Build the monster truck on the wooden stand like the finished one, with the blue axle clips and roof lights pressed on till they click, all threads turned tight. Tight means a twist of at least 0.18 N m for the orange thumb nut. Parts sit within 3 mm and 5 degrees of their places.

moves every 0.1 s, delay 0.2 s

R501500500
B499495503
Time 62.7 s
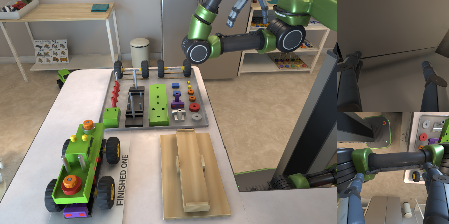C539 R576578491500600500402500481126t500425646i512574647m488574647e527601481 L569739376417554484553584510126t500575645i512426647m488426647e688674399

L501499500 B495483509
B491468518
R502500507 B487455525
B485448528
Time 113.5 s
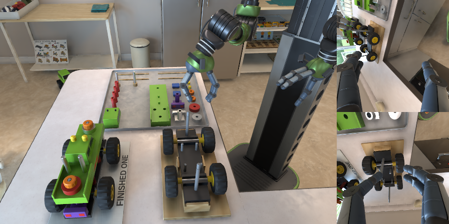C539 R524616424502595470600500506045t500469645i512531646m488531646e580591513 L605618426434572477568569524126t500575645i512426647m488426647e711577462

R489502565507500501500
R488502565507500501500
R488501565507500501500
R488501565507500500500
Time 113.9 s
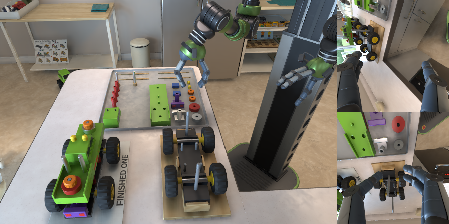C539 R520617444502597477600500506045t500469645i512531646m488531646e584593521 L605618426434572477568569524126t500575645i512426647m488426647e711577462

R489501564508501500500
R489502564508501500500
R489502564508500501500
R488502565507500501500
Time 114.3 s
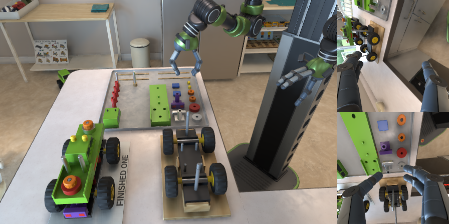C539 R516617466501599485600499506045t500469645i512531646m488531646e590593530 L605618426434572477568569524126t500575645i512426647m488426647e711577462

R488503564507500501500
R489510562507501501500
R490520558507501501500
R492536546506500500500
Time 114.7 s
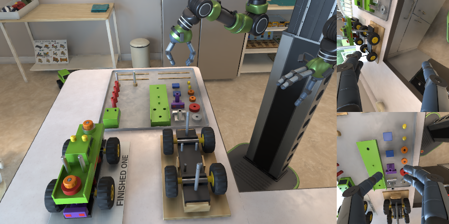C539 R511618489501600493600500506045t500469645i512531646m488531646e597593535 L605618426434572477568569524126t500575645i512426647m488426647e711577462

R494549533504500500500
R497559518
R499561508
R501553502501500501500
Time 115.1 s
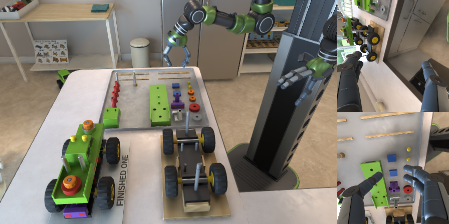C539 R509631505501600499600499505045t500469645i512531646m488531646e604592535 L606617426434572477568569524126t500575645i512426647m488426647e711577462

R501542501
R501525500
hold
hold
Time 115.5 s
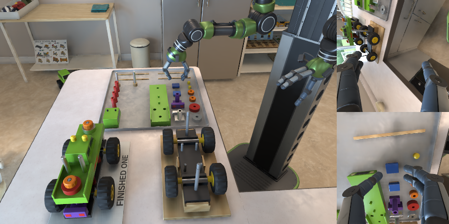C539 R508649506501600500600499505045t500469645i512531646m488531646e607592536 L605618426434572477568569524126t500575645i512426647m488426647e711577462

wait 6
R500500500
hold
hold
R500507498
R499514497
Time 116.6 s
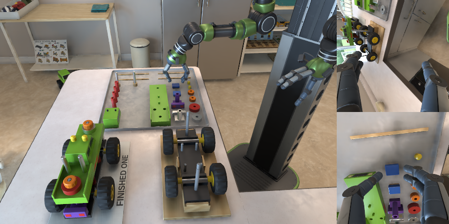C539 R508651506500600500600500505045t500469645i512531646m488531646e607592536 L605618426434572477568569524126t500575645i512426647m488426647e711577462

R499519498499499500500
R500518499
R500512500
hold
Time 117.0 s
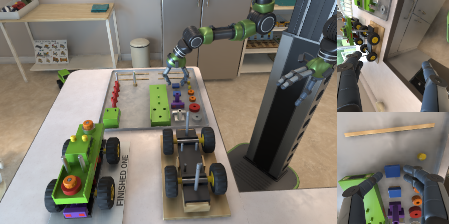C539 R508656505500600500600500506045t500469645i512531646m488531646e606592536 L605618426434572477568569524126t500575645i512426647m488426647e711577462

hold
Rt500503500i500496500m500497500
Rt500504500i500495500m500496500
hold
Rt500504500i500495500m500496500
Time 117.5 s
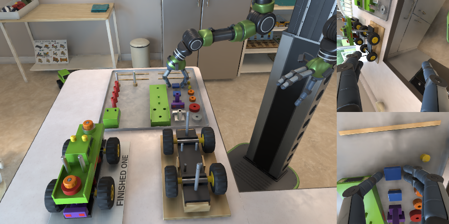C539 R508658505500600499600500506044t500469645i512530646m488530646e606592536 L605618426434572477568569524126t500575645i512426647m488426647e711577462

Rt500504500i500495500m500496500
Ri500495500m500496500
Rt500499500i500501500m500496500
Rt500502500i500498500m500499500
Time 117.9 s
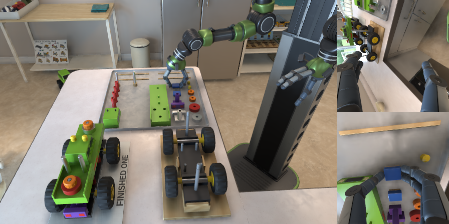C539 R508658505500600499600500506034t500474645i512525647m488526646e606592536 L605618426434572477568569524126t500575645i512426647m488426647e711577462

Rt500508498i500494498m500496499
Rt500513496i500490497m500493498
Rt500513496i500490497m500492497
Ri500490497m500491497
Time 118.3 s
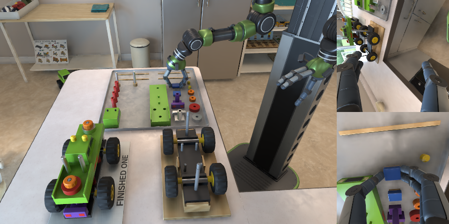C539 R508658505500600499600500506033t500474645i512524647m488524646e606592536 L605618426434572477568569524126t500575645i512426647m488426647e711577462

hold
hold
Rm500491498
hold
hold
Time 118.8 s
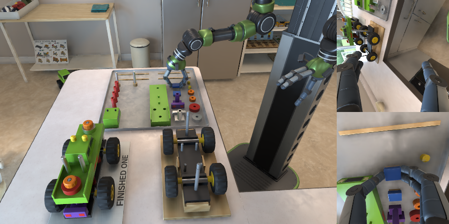C539 R508658505500600499600500506031t500476645i512524646m488524646e606592536 L605618426434572477568569524126t500575645i512426647m488426647e711577462

hold
R501488496
R501476488
R502469471
R503470454
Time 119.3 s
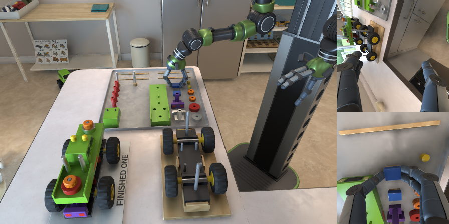C539 R508657505500600499600500506031t500476645i512524646m488524646e606592536 L605618426434572477568569524126t500575645i512426647m488426647e711577462

R504473443
R504473439
R504474438
R504473438
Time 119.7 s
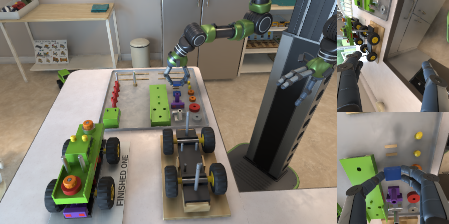C539 R509647491500600500600500506031t500476645i512524646m488524646e601593536 L606617426434572477568569524126t500575645i512426647m488426647e711577462

R505474438
R505473439
R505473439
R505473439
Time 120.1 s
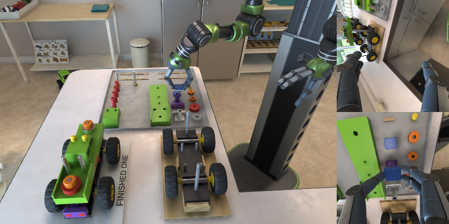C539 R511637467500600500600500506031t500476645i512524646m488524646e587593527 L605618426435572477568569524126t500575645i512426647m488426647e711577462

R504473439
R504473439
R504473439
R505473439
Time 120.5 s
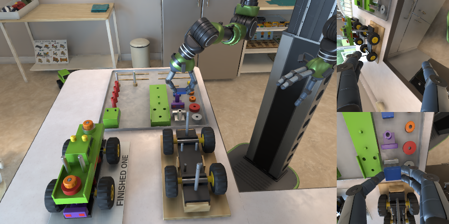C539 R512628448500600500600500506031t500476645i512524646m488524646e580592516 L605618426435572477568569524126t500575645i512426647m488426647e711577462

R505473439
R505474439
R505478439
R505486440
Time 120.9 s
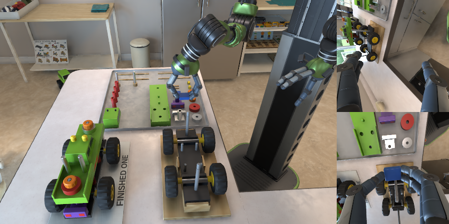C539 R514619426500600500600500506031t500476645i512524646m488524646e573586499 L605618426435572477568569524126t500575645i512426647m488426647e711577462

R505508448500499500500
R504531460
R502551477
R501559491
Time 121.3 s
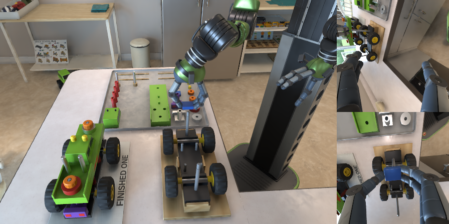C539 R515616402500600501600500507031t500476645i512524646m488524646e568575480 L605618425435572477568569524126t500575645i512426647m488426647e711577462

R501555500
R501543503
R500525503
R500511502
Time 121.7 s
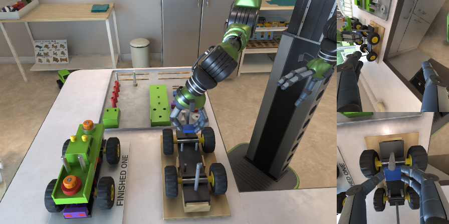C539 R516635398500600501600499507031t500476645i512524646m488524646e568574478 L605618425434572477568569524126t500575645i512426647m488426647e711577462

hold
hold
hold
hold
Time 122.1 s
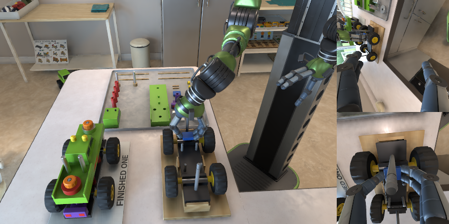C539 R516640398500600500600500507031t500476645i512524646m488524646e568574478 L605618426434572477568569524126t500575645i512426647m488426647e711577462

hold
hold
hold
R500499502
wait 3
R501500503500501499500
R501502504
R501502505500502499500
R501503504499501499500
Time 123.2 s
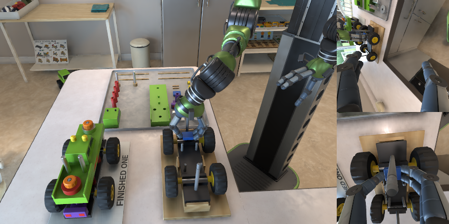C539 R516640398501600500600499507031t500476645i512524646m488524646e568575478 L605618426434572477568569524126t500575645i512426647m488426647e711577462

R501505503
R501507502
hold
hold
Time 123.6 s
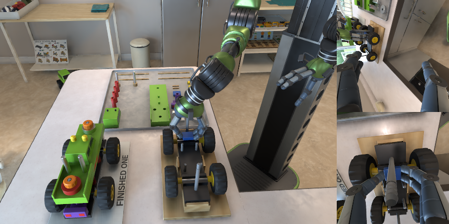C539 R516641399502600499600498505031t500476645i512524646m488524646e568575479 L605618425434572477568569524126t500575645i512426647m488426647e711577462

hold
Rt500509498i500492498m500492498
R500499501t500503499i500497499m500497499
Rt500499500i500501500m500501500
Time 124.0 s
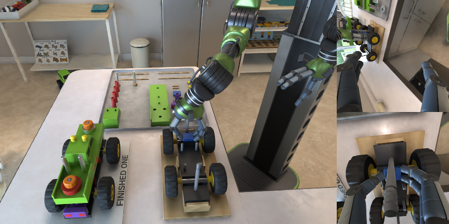C539 R516643399502600499600498505031t500476645i512523646m488524646e568575479 L606618425434572477568569524126t500575645i512426647m488426647e711577462

Rt500498500i500502500m500502500
R501499502i500502500m500502500
R501497502t500499500
R500491502500500499500i500501500m500501500
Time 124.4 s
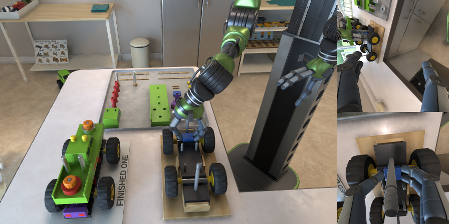C539 R516643399502600499600498505035t500473645i512525646m488526646e568575479 L605618425434572477568569524126t500575645i512426647m488426647e711577462

R500484501501500497500
R500485501i500501500
R500491501t500503500i500496500m500497500
Rt500511500i500489500m500489500
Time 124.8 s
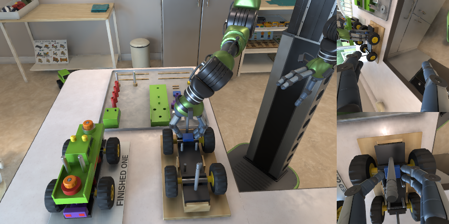C539 R516639399504600500600496505037t500473645i512526646m488527646e567575479 L605618426434572477568569524126t500575645i512426647m488426647e711577462

R500500501i500489500m500489500
Rt500501500i500499500m500499500
Rt500504499i500496499m500496499
Rt500500501i500499500m500499500
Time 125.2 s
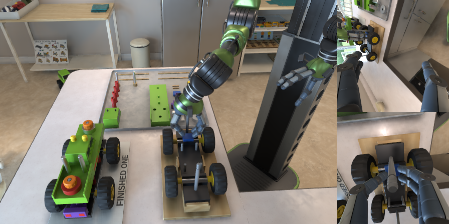C539 R516638399505600500600495505019t500482645i512517646m488518646e567575479 L605618425434572477568569524126t500575645i512426647m488426647e711577462

Rt500505499i500495499m500495499
Rt500508497i500493498m500493498
Rt500501500i500500501m500501500
Rt500503500i500498500m500498500
Rt500498502i500502501m500501501
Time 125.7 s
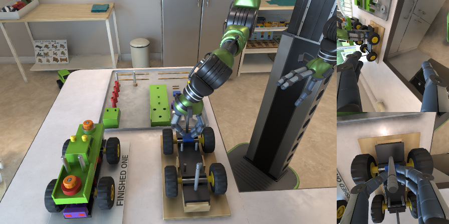C539 R516638399505600500600495505012t500485644i512514645m488514645e567574479 L605618426434572477568569524126t500575645i512426647m488426647e711577462

Rt500501500i500498499m500498500
Rt500498501i500501501m500502501
R500502501m500500501
R500505501
R500508502
R501510503
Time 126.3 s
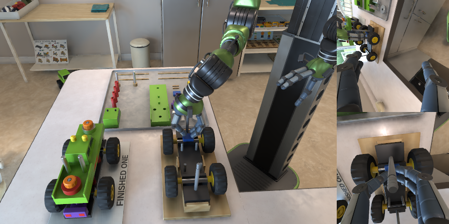C539 R516639399505600500600495505012t500485645i512514647m488515646e567574479 L605618426434572477568569524126t500575645i512426647m488426647e711577462

R501514503
R502517503t500498501
R502519504
R502521504t500498502i500499500
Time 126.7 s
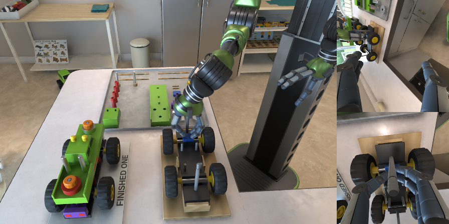C539 R516639399504600500600496505012t500486645i512515646m488514646e567574478 L606617426434572477568570524126t500575645i512426647m488426647e711577462

Rt500501500i500497499m500497499
R502521504t500507498i500492498m500492498
Rt500514494i500487495m500487495
R502521504t500521490i500481493m500482493
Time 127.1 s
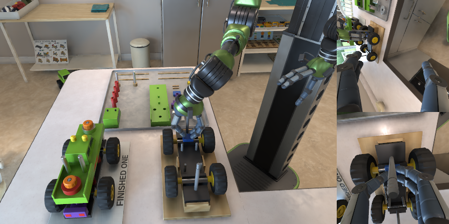C539 R516640399503600499600497505012t500486644i512515646m488514646e567574478 L606617426434572477568570524126t500575645i512426647m488426647e711577462

Rt500519491i500484494m500485494
Rt500508496i500491498m500492498
Rt500502500i500496501m500498501
R496514504t500497503i500501503m500502503
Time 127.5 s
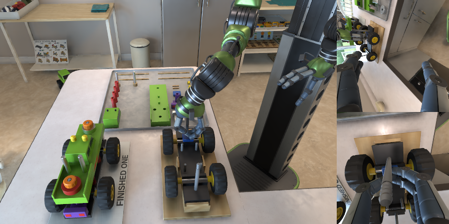C539 R517641399504600500600496506000t500499638i512505641m488503641e567574478 L607617426434572477568570524126t500575645i512426647m488426647e711577462

R497506503t500494504i500503504m500505504
R498496501t500492504i500504504m500506504
R499483501t500492504i500505504m500506504
R500468501t500493503m500506503
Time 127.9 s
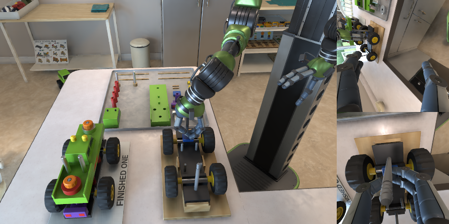C539 R517641399504600500600496505000t500497640i512506642m488504642e567574478 L606617426434572477568570524126t500575645i512426647m488426647e711577462

R500449502t500492503i500508502m500508502
R501439506t500485502i500515501m500515501
R500440518t500480502i500519501m500519501
R498451532500501500500i500515500m500516500
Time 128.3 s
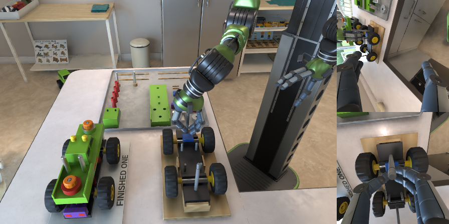C539 R516632399505600500600495505006t500488644i512511646m488511646e567575479 L605618425435572477568569524126t500575645i512426647m488426647e711577462

R496476548t500491500i500509500
R495499559500500501500m500504500
R495518565
R496525566
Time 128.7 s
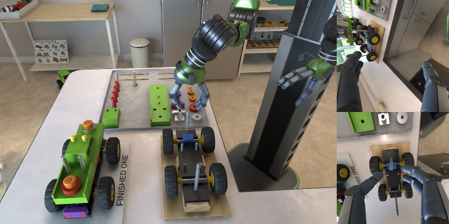C539 R516614408504600500600496505043t500469646i512529647m488530646e568578484 L606617425434572477568569524126t500575645i512426647m488426647e711577462

R496527565
R497528564
R496528563501500501500
R496528563
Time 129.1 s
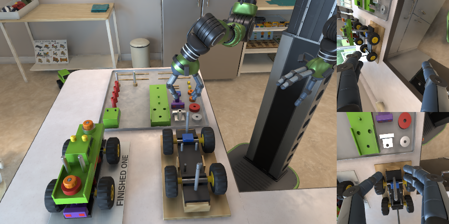C539 R514621430503600499600497505046t500468646i512531647m488531647e573588503 L605617426434572477568569524126t500575645i512426647m488426647e711577462

R496528563
R496528564500500501500
R496528564
R496528564
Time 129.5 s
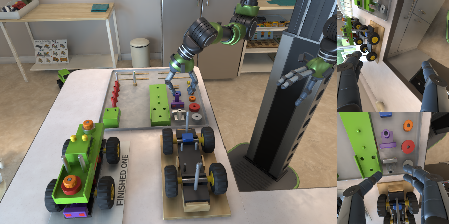C539 R512632455503600500600497505046t500468646i512531647m488531647e584593523 L605618426434572477568569524126t500575645i512426647m488426647e711577462

R496528563501500501500
R497527560
R498528547
R499527532500500501500
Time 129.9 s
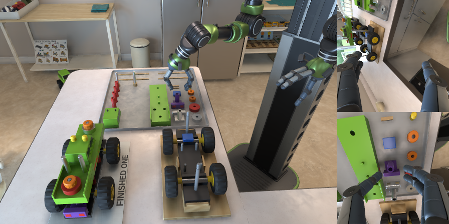C539 R510641475502600500600498505046t500468646i512531647m488531647e592593532 L605617426434572477568569524126t500575645i512426647m488426647e711577462

R499519516
hold
R500502501
hold
